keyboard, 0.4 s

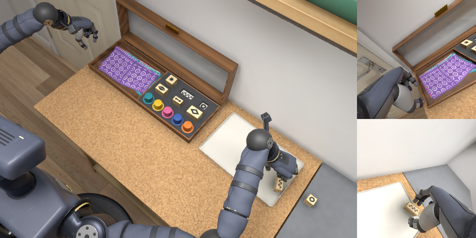R 350 986 385, 0 100 -1, 98 0 -21, 39, tips 15 20 125, 23 74 125, 6 74 126, -10 41 66, -22 39 60. L -326 913 874, 7 100 -5, -64 0 -77, 19, tips 15 -23 124, 15 -70 126, 6 -43 74, -10 -41 66, -21 -39 60. Base. Camera 1081, 2 86 51, 100 -2 0

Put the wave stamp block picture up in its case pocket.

R> d20 f29 s18 e3 L> x1
